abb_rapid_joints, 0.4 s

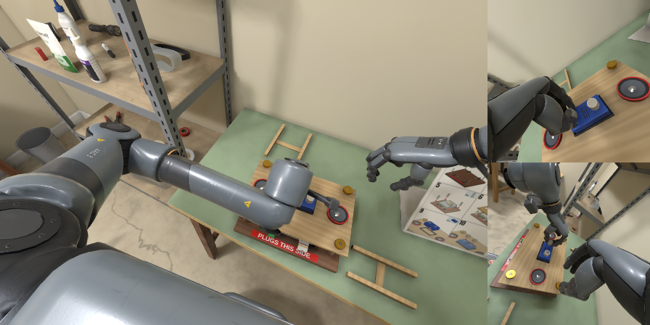R joints 21 70 -14 131 92 -72 -18, 465 -181 1089, -1 -1 -100, 35 94 -1, 27, tips 16 25 123, 25 69 125, 6 69 124, -13 40 66. L joints 50 43 -81 127 17 -88 96, 452 -4 968, 1 -2 -100, -100 1 -1, 14, tips 17 -30 123, 25 -60 125, 6 -59 124, -13 -42 57. Torso joints 747. Base. Camera 120 25 1494, 56 20 -80, 34 -94 0
T_ROB_R: MoveAbsJ [20.6,70.2,-14.4,130.7,91.9,-71.6,-18.3], vmax, fine, tool0;
T_ROB_R: g_MoveTo 27.3;
T_ROB_R: Set_thumb [16.4,24.9,123.3];
T_ROB_R: Set_index [25.5,68.5,124.7];
T_ROB_R: Set_middle [5.6,69.0,124.4];
T_ROB_R: Set_ring [-13.1,40.4,66.2];
T_ROB_L: MoveAbsJ [50.3,42.7,-80.8,127.3,16.7,-88.3,96.1], vmax, fine, tool0;
T_ROB_L: g_MoveTo 13.6;
T_ROB_L: Set_thumb [16.8,-29.8,123.5];
T_ROB_L: Set_index [24.7,-60.4,124.6];
T_ROB_L: Set_middle [5.6,-59.3,124.4];
T_ROB_L: Set_ring [-13.5,-42.1,57.2];
Set_torso [747.2];
Set_base [0.0,0.0,0.0];

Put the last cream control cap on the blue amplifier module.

T_ROB_R: MoveAbsJ [20.7,70.2,-14.4,130.6,91.9,-71.6,-18.3], vmax, fine, tool0;
T_ROB_R: g_MoveTo 27.8;
T_ROB_R: Set_thumb [16.5,24.4,123.3];
T_ROB_R: Set_index [25.5,68.8,124.6];
T_ROB_R: Set_middle [5.6,68.9,124.4];
T_ROB_R: Set_ring [-13.3,40.5,65.5];
T_ROB_L: MoveAbsJ [49.8,42.8,-81.2,126.4,15.9,-87.1,96.0], vmax, fine, tool0;
T_ROB_L: g_MoveTo 0.0;
T_ROB_L: Set_thumb [17.8,-42.1,119.8];
T_ROB_L: Set_index [24.7,-54.4,122.7];
T_ROB_L: Set_middle [5.6,-53.2,122.5];
T_ROB_L: Set_ring [-13.3,-41.3,57.6];
Set_base [0.1,0.0,0.0];
